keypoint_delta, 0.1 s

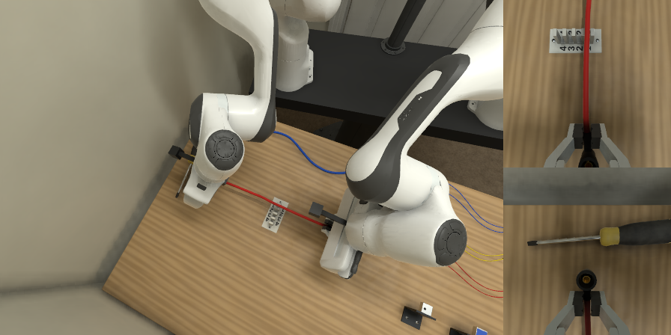R -190 662 237, -37 91 17, 42 0 91, 8. L 128 662 90, -45 87 21, 42 0 91, 8. Camera 711, -9 93 35, 100 10 0

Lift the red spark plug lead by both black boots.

R500504500502500507496500492 L501503500497501491504501507
